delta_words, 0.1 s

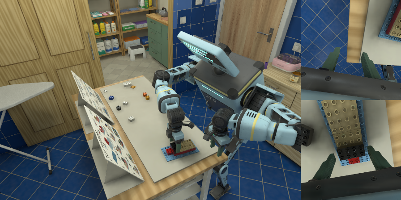R 90 853 773, 0 100 0, 31 0 -95, 76. L 289 820 702, 0 100 0, -31 0 95, 51. Base. Camera 1764, -3 58 82, 100 5 0

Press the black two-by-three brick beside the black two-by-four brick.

R left 2 up 15 away 4 ccw 1 L right 0 B500500500
